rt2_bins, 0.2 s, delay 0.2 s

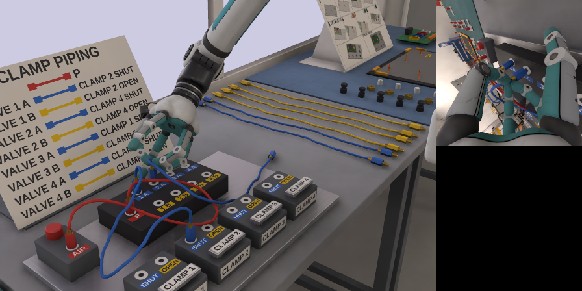R 634 281 94, -13 78 -62, -86 -40 -31, 1, tips 0 -10 133, 90 -29 145, 6 8 132, -4 4 132, -89 -29 145. Base. Camera -2 843 558, 57 -69 -45, -77 -64 -1

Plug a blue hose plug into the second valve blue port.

0 128 128 127 128 128 128 255 128 128 128 128 128 128 128 128 128 128 128 128 128 128 128 128 128 128
